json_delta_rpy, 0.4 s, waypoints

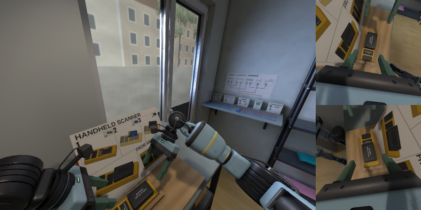R 518 -68 133, -31 57 -76, 88 48 0, 80. L 449 81 155, 30 -55 -78, -87 -49 1, 60. Base. Camera 216 -21 501, 92 -21 -33, -22 -98 0

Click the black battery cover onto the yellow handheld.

{"done": true}
